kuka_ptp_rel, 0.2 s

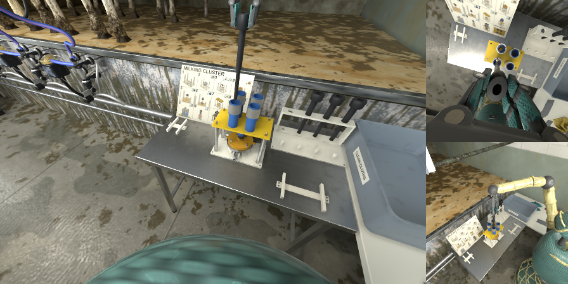R joints 157 15 45 87 -26 -86 57, 665 -22 547, 0 0 -100, -26 -97 0, 32. Torso joints 553. Camera 131 8 623, 70 7 -71, 10 -100 0

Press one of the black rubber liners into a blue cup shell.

GRIP(23.5)
